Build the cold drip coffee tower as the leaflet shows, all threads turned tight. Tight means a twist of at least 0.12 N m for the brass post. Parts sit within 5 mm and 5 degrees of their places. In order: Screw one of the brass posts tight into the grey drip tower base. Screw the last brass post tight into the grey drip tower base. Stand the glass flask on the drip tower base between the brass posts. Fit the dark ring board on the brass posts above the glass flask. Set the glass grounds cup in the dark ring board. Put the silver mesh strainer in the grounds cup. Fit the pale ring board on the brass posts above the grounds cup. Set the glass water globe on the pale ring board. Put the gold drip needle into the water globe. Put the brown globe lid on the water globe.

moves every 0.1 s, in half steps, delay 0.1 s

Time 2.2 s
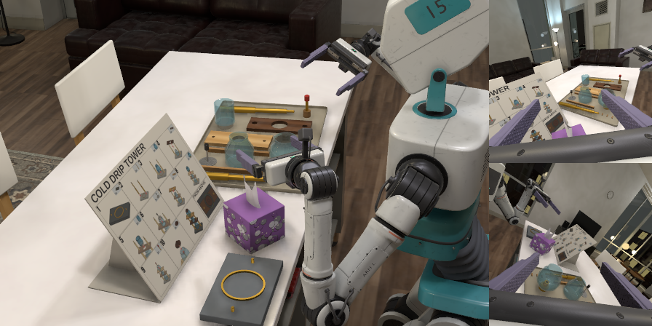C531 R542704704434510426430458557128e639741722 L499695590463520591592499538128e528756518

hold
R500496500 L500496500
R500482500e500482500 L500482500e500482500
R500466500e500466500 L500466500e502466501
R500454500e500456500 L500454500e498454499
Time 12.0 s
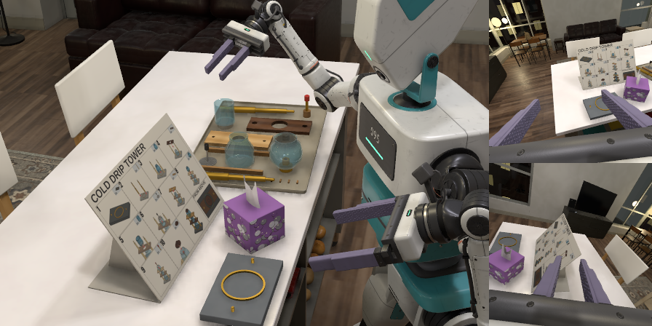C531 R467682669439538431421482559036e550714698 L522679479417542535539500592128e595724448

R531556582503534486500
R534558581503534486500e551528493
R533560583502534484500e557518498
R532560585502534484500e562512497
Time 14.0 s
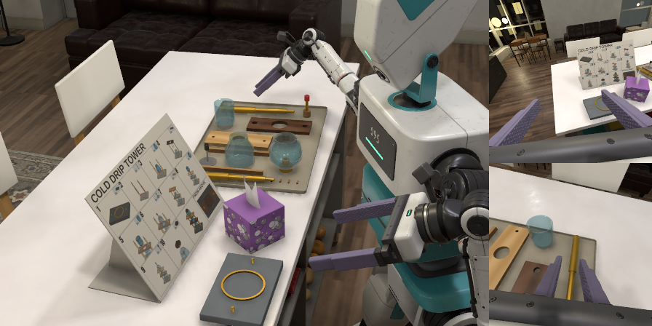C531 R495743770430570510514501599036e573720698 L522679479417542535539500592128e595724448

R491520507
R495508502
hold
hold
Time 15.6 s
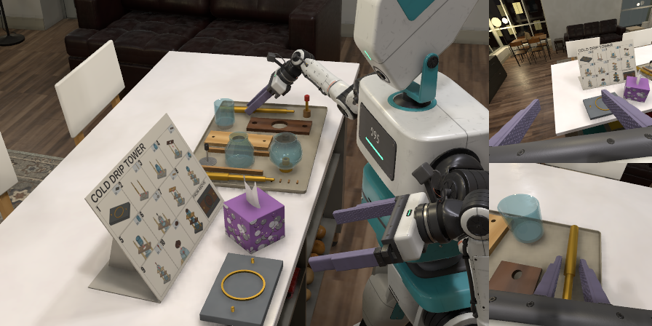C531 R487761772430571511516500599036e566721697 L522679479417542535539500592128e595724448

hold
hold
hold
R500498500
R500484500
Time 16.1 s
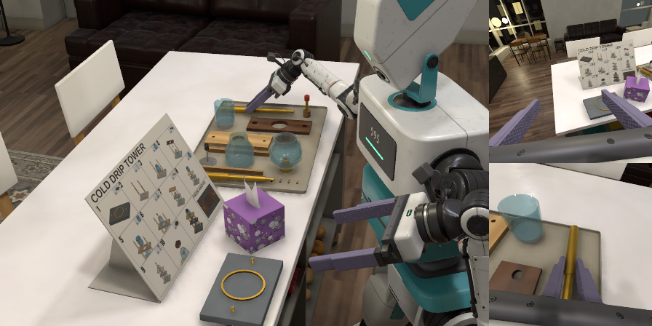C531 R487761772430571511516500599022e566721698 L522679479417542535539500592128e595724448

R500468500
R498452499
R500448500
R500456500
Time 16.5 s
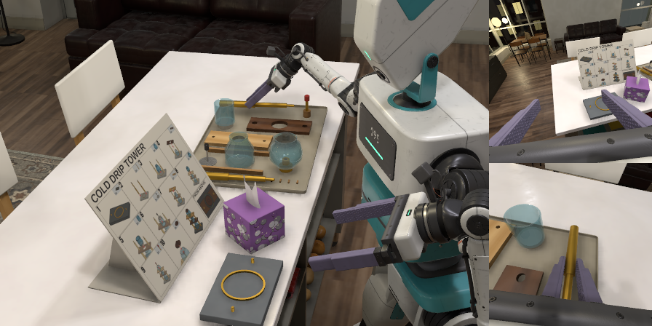C531 R487754772430571511516500599022e567719698 L522679479417542535539500592128e595723448

R500468500
R500482500
hold
hold
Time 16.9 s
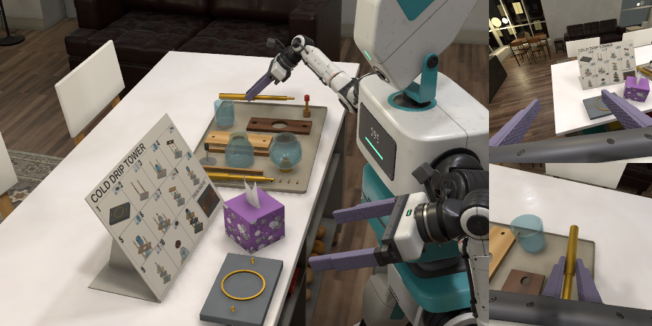C531 R487749772430571511516500599022e568717700 L522679479417542535539500592128e595723448

hold
R488480493497506501500e493506497
R474460485495512502500
R462440476493516501500
R456430471490518502500
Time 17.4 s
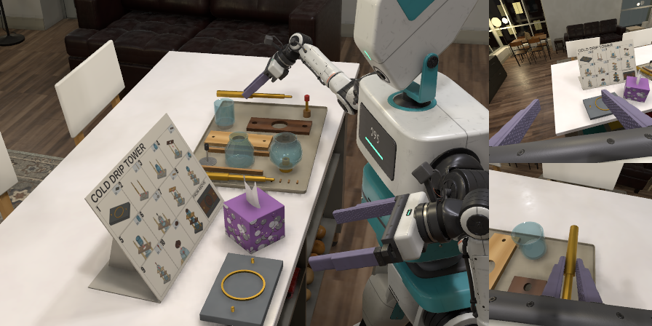C531 R484745771430571513521502598022e567718699 L522679479417542535539500592128e596723448

R450422464488518504500
R448422459485518505500
R448420453485518505500
R449424446485516505500
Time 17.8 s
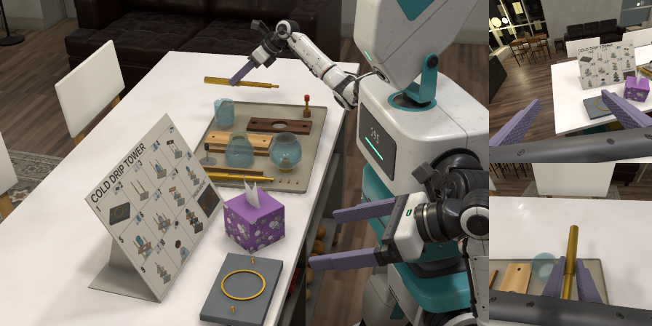C531 R473729763432571517534511593022e564714701 L522679479417542535539500592128e595723448

R451428441482512506500
R452428437481508505500
R451428434479504504500
R452430433479504504500
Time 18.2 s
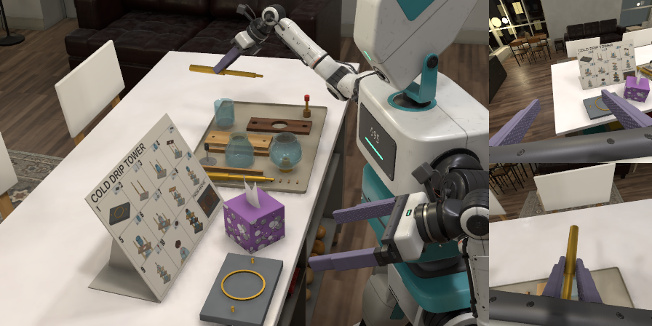C531 R462713751431571514543524587022e558707703 L522679479417542535539500592128e595723448

R452432433479502504500
R452430433477498503500
R454428433476494501500
R454428433477492499500
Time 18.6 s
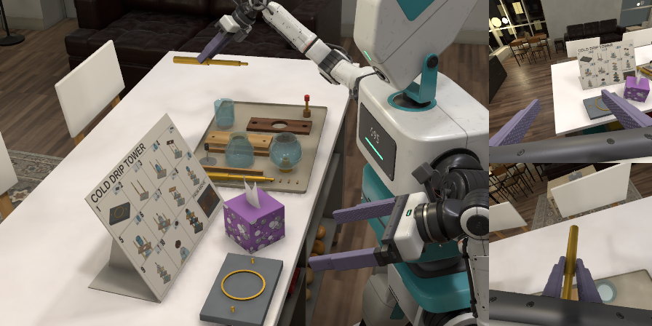C531 R451698736430572503544539581022e553694706 L522679479417542535539500592128e595723448

R451426436477490499500
R453426440477490497500
R458430446479490498500
R459436453481490499500
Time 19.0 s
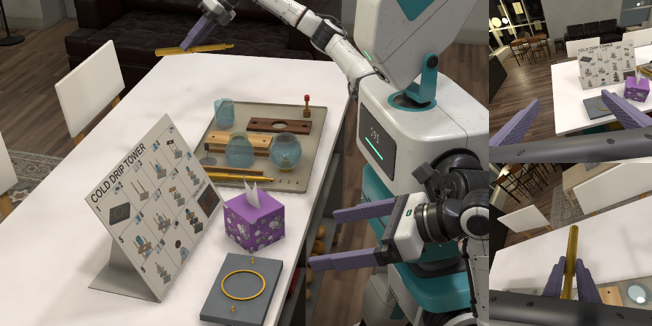C531 R441682721433572485539552576022e547669704 L522679479417542535539500592128e595724448

R466450462484492498500
R475462472490494498500
R488478487496496500500
R497492497
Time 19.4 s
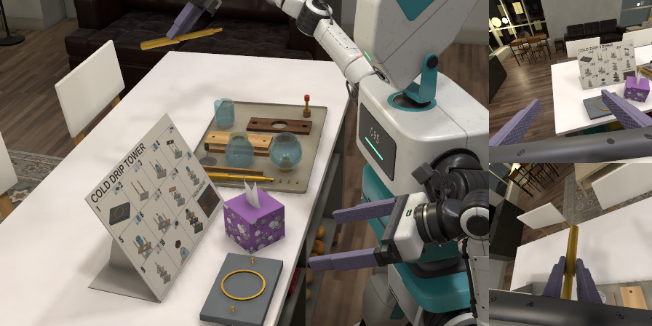C531 R433672713436572472536560571022e535654695 L521679479417542535539500592128e595724448

hold
hold
B499500501
B496500508
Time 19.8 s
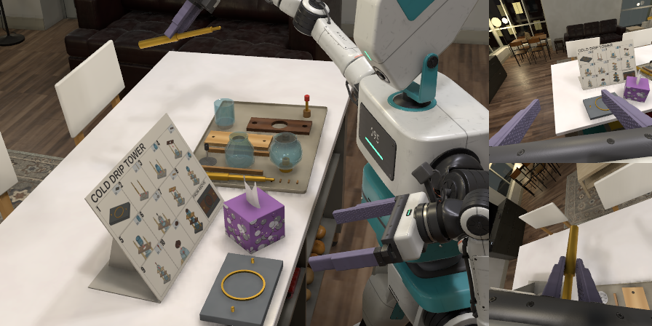C531 R433671712436571471535561571022e534653694 L522679479417542535539500592128e595724448

B490500520
R502496496 B483499535
L505500498 B476499548
B471499558
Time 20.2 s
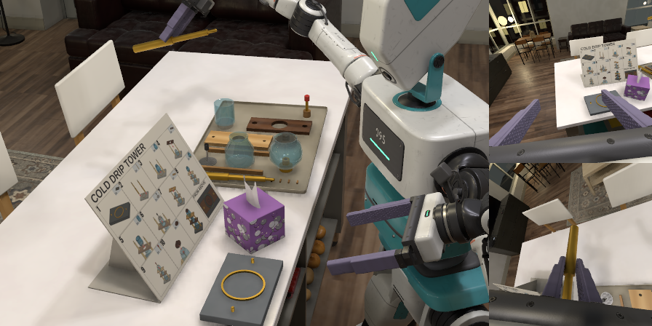C531 R429671703438571467531561573022e531653691 L531679476415542530533500594128e607723449

R501496498 B467498565
L503500499 B465498570
R500498500 B464498571
B466498569
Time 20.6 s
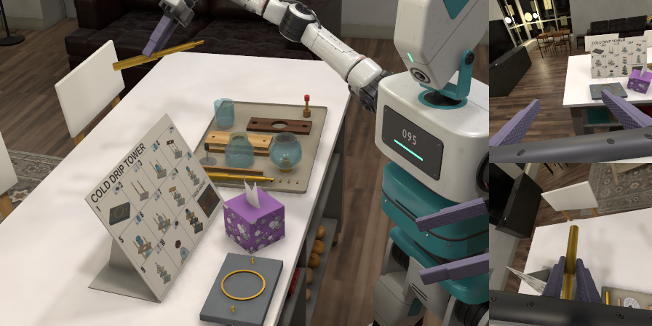C531 R420671672445571456516560578022e523653681 L565679470410542513514500599128e645724459

B468498564
B472498557
B477498546
R501498503 B484499533
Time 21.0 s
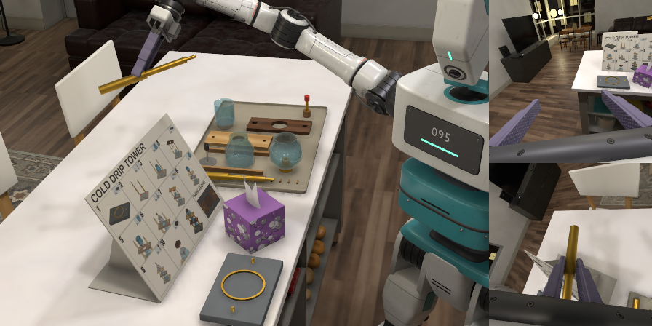C531 R418671640455571446500560580022e517653669 L601679470409542495494500600128e680724475

L496500500 B491500519
R499500502 B500500509
R499500502 B512500514
B527501529
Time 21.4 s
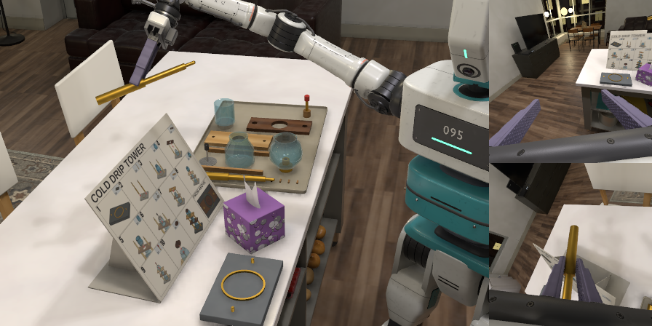C531 R419671629459571443495561579022e515653665 L612679472410542489487500599128e692724482

R497500492 B541502546
R496500488 L499504493 B550503558
B553503563
L503500499 B552503562
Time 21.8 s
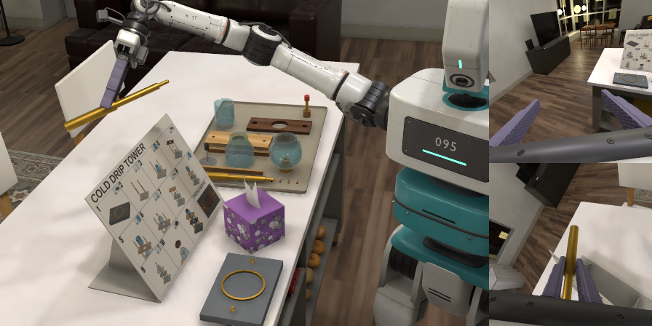C531 R404671590467571438485561578022e495653638 L616679460412542477475500597128e694724480

B545502554
B534502541
B520501524
R504494510 L502498505 B506500506
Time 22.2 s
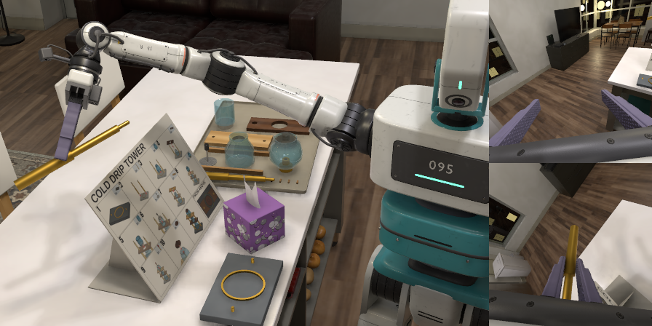C531 R393671538477572434472560575022e475653600 L624680444417542463459500591128e697724478

R504494512 B499500491
B498500480
B500500470
R498500499500502500500 L497502497 B500500460
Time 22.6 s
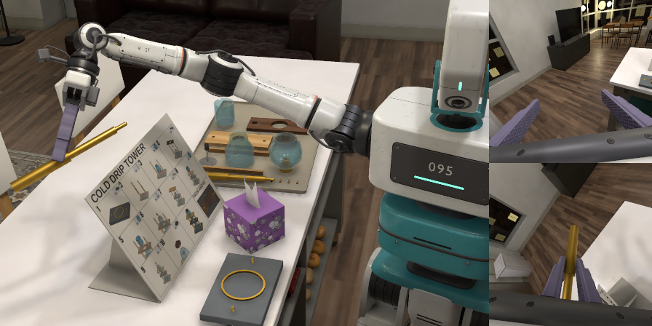C531 R393671541476571434473561575022e475653602 L622679444417542464461500592128e695724475

B501500450
R501498507498500499500 B501500442
L499498502 B500500436
B500500430
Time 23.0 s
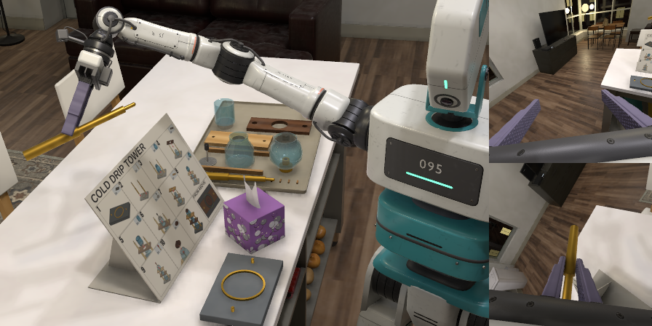C531 R392671573466571438485561578022e483653621 L604679442412542477475500597128e681724462

B500500426
R501498503 L500500500 B500500424
B500500423
B500500424
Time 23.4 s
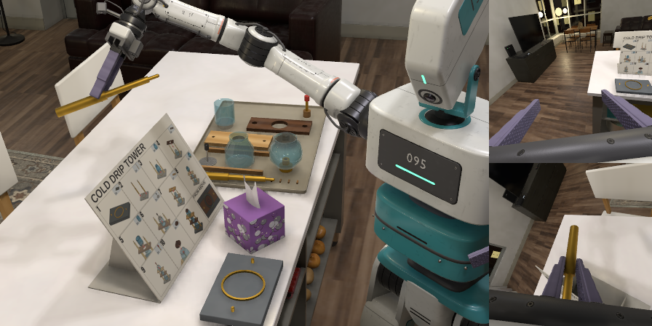C531 R399671620454571447503561579022e499653646 L576679445409542497497500600128e657723447

B500500427
B500500431
B500500436
R501498498 B500500443
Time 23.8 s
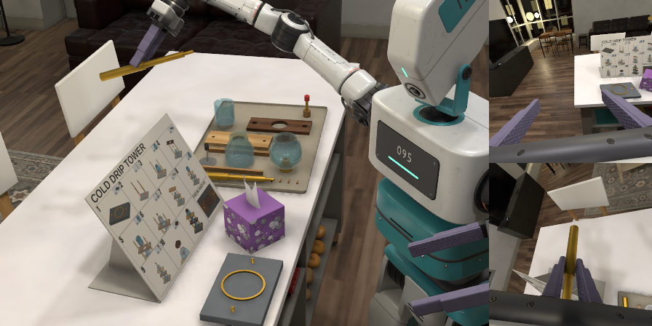C531 R418671665443571459521561576022e521653667 L551679454411542518520500598128e630723438

R499498497 L503500499 B500500452
B500500462
R500496496 B500500472
L502500496 B500500482
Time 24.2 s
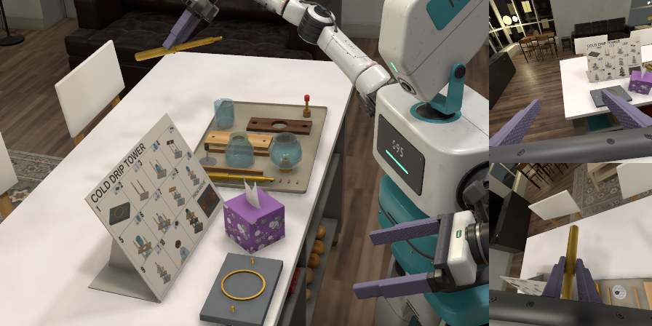C531 R436671692437571468532561572022e538653679 L535679463415542531534500594128e611723435

R498498495
hold
hold
R502498501
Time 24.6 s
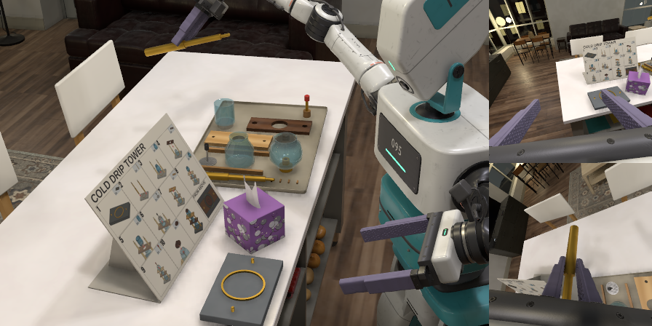C531 R439671696436571470534561571022e541653681 L532679465416542534537500593128e607723435

L502500501
hold
hold
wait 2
Re503488497
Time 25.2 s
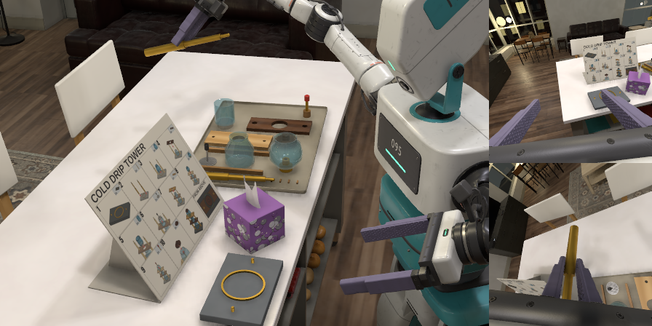C531 R439671696436571470534561571022e541653681 L532679465416542534537500593128e607723435

hold
Re504484495
hold
Re505482493
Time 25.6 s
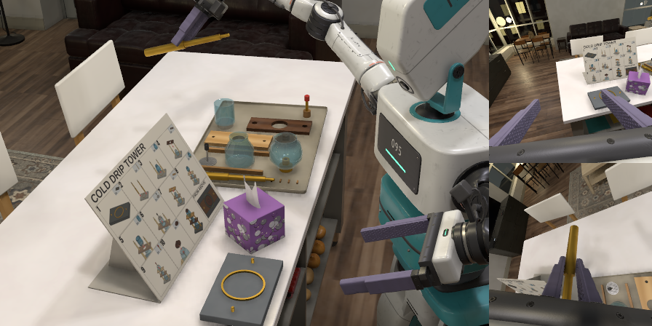C531 R439671696436571470534561571022e542651680 L532679465416542534537500593128e607723435

R507494494
R520482478497498497500
R538472461493496495500
R555464445490494492500
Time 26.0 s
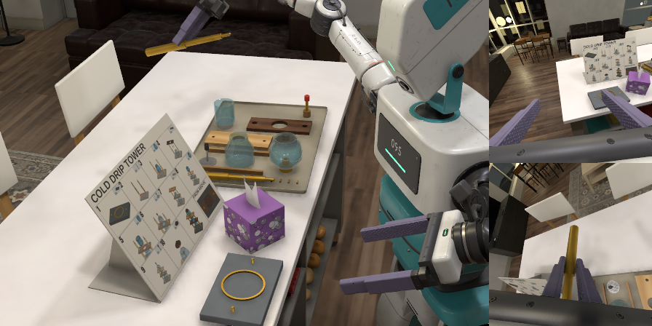C531 R441670694437571469535561571022e545648680 L532679465416542534537500593128e607723435

R572470435486494488500
R584490433479498483500
R588512434474500479500e560534533
R578532437471500477500
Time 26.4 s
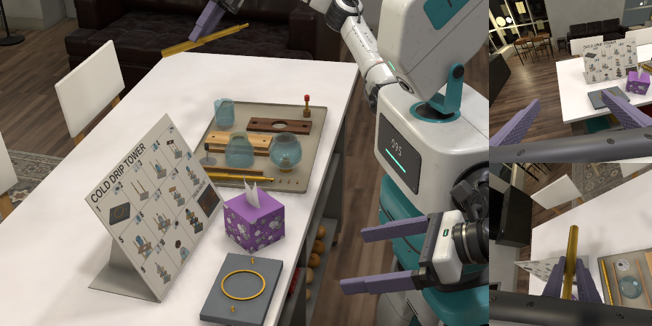C531 R456664681444573460539565565022e557649685 L532679465416542534537500593128e607723435

R563546437469500476500
R548552436469500476500
R536552428469500476500e508560516
R527550418469498474500e510536508
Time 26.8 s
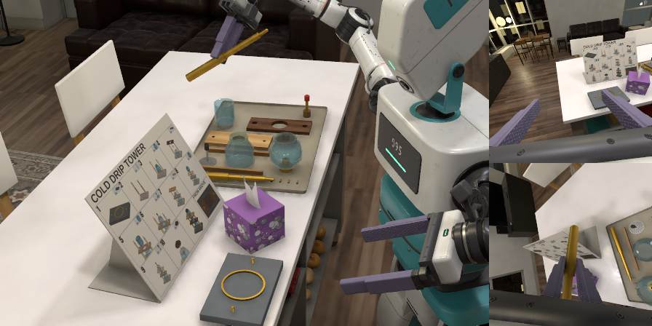C531 R470673667456571445551570550022e564663692 L532679465416542534537500593128e607724435

R521546411471496475500
R513542406471494475500
R506538401471492475500
R502532395473492476500
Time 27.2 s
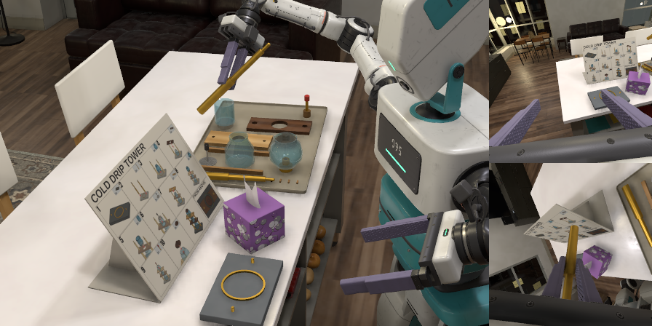C531 R475684648471564429563569536022e564669693 L532679465416542534537500593128e607723435

R499526392478492476500
R500520390482490475500
R500516390484490476500
R500510390486490477500
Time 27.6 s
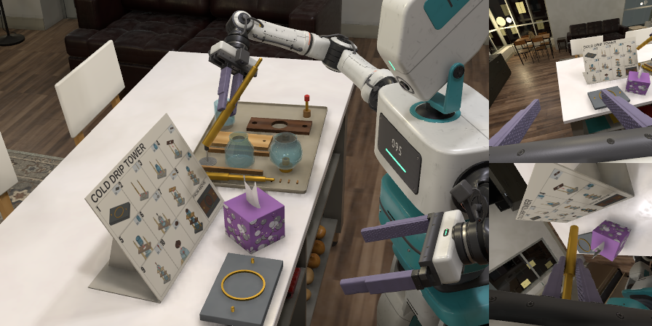C531 R475691624488555417574561529022e551684691 L532679465416542534537500593128e607723435

R502508390488492478500
R504510391492492477500
R503510393495492476500
R506510392497494477500
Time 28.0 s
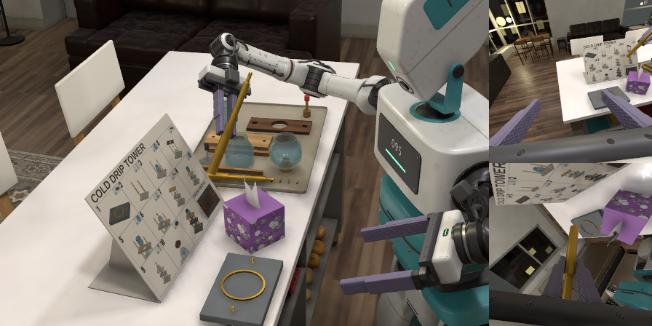C531 R476694600503549413582549530022e535697681 L532679465416542534537500593128e607723435

R507514393501496477500
R509516394505496478500
R509518395507498479500
R508522397508500480500
